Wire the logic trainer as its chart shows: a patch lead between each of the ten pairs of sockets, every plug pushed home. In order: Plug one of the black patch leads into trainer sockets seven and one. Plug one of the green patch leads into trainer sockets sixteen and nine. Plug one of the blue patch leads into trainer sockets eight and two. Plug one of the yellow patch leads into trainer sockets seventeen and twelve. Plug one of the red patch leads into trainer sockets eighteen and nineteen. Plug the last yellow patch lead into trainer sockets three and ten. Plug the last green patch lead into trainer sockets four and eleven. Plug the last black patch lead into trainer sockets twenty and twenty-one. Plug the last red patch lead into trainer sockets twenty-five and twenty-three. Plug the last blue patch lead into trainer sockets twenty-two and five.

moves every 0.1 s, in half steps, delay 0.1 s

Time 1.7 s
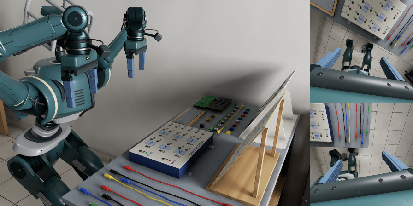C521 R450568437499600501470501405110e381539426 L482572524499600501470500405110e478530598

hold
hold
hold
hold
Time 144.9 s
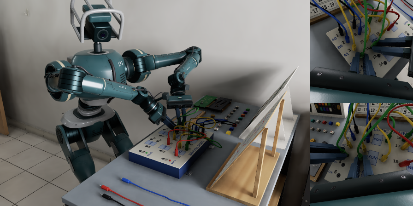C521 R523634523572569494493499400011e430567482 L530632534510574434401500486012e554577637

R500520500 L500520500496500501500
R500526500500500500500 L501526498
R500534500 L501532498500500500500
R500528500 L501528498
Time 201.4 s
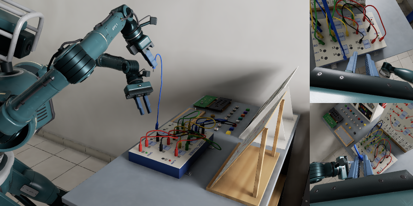C521 R499562512549583527549500413011e449540430 L491614521532576444413500451023e419574603

hold
hold
hold
hold
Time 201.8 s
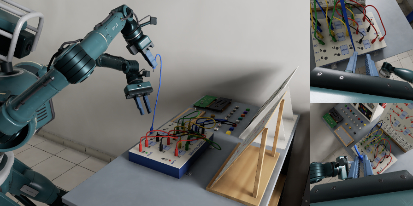C521 R499562512549583527549500413011e449540430 L491614521532576444413500451023e419574603

hold
hold
hold
hold
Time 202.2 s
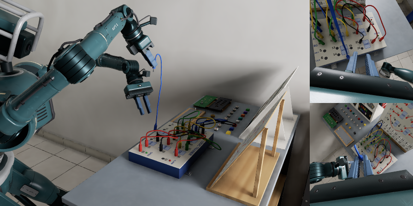C521 R499562512549583527549500413011e449540430 L491614521532576444413500451023e419574603

hold
hold
hold
hold
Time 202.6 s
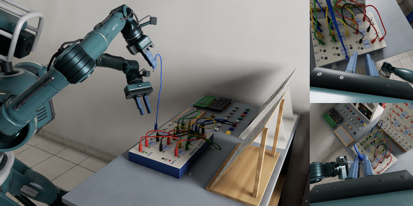C521 R499562512549583527549500413011e449540430 L491614521532576444413500451023e419574603

hold
hold
hold
hold
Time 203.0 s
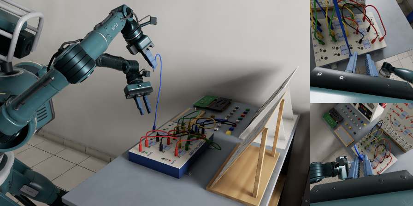C521 R499562512549583527549500413011e449540430 L491614521532576444413500451023e419574603

hold
R500504500
R500506500
hold
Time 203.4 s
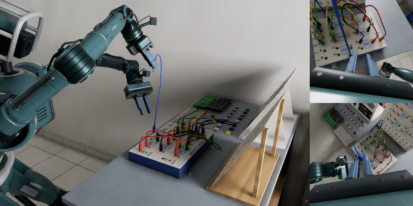C521 R499562512549583527549500413011e449540430 L491614521532576444413500451023e419574603

R500502500
hold
hold
hold
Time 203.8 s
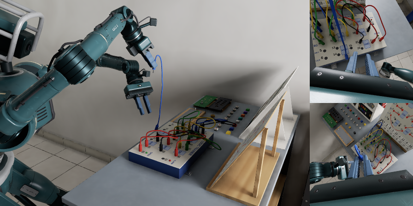C521 R499563512549583527549500413011e449540429 L491614521532576444413500451023e419574603

hold
hold
hold
hold
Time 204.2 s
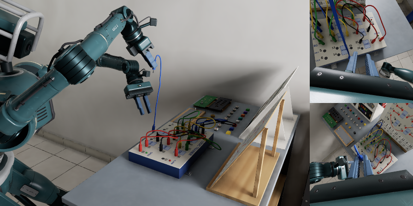C521 R499563512549583527549500413011e449540429 L491614521532576444413500451023e419574603

hold
hold
hold
R500494500
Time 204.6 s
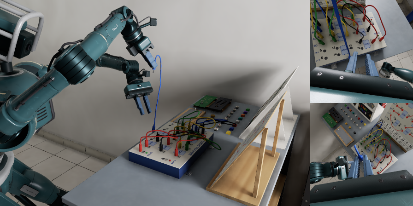C521 R499563512549583527549500413011e449540429 L491614521532576444413500451023e419574603

R500488500
R500486500
R500486500
R500488500
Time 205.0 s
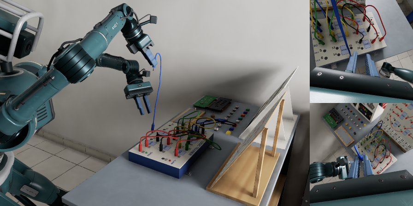C521 R499560512549583528549500413011e449540430 L491614521532576444413500451023e419574603

R500490500
hold
R500498500
hold
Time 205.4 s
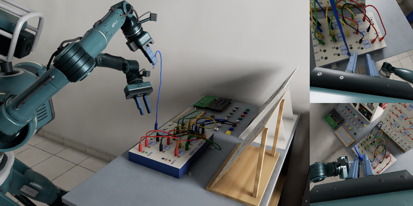C521 R499559512549583527549500413011e448539431 L491614521532576444413500451023e419574603

hold
hold
hold
hold
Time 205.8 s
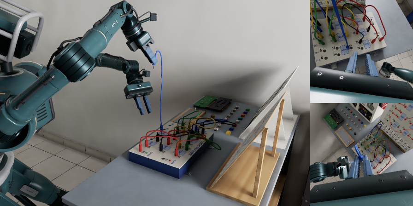C521 R499558512549583527549500413011e448539431 L491614521532576444413500451023e419574603

hold
hold
hold
hold
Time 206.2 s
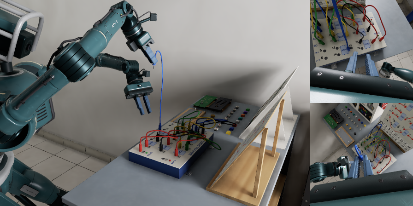C521 R499558512549583527549500413011e448539431 L491614521532576444413500451023e419574603

L512514511500500500511
L523532523
L532548527
L537554524e513526491
